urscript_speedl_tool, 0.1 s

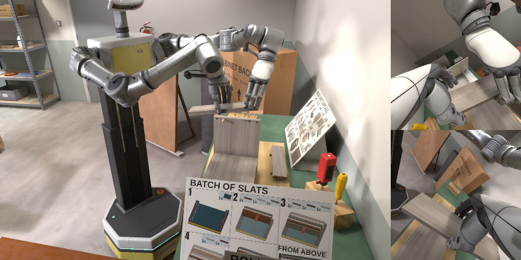R 82 406 986, 14 99 -5, 28 1 96, 53, tips 13 16 134, 25 85 135, 7 85 135, -11 85 131. L 191 370 954, -16 99 5, 29 0 96, 73, tips 11 -6 134, 25 -96 135, 7 -96 136, -11 -96 132. Base. Camera 1509, -1 45 89, 100 3 0

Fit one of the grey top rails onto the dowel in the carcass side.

speedl(in_tool([0.002, -0.003, 0.000, 0.00, 0.00, 0.00]), a=5) # right
rq_move(160) # right
set_thumb([0.000, 0.000, 0.000]) # right
set_index([0.000, 0.000, 0.000]) # right
set_middle([0.000, 0.000, 0.000]) # right
set_ring([0.000, 0.000, 0.000]) # right
speedl(in_tool([0.035, 0.041, -0.108, -0.06, 0.11, -0.44]), a=5) # left
rq_move(121) # left
set_thumb([0.005, -0.038, 0.000]) # left
set_index([0.000, 0.035, 0.000]) # left
set_middle([0.000, 0.035, 0.000]) # left
set_ring([0.000, 0.043, 0.000]) # left
set_base([0.000, 0.000, 0.00])
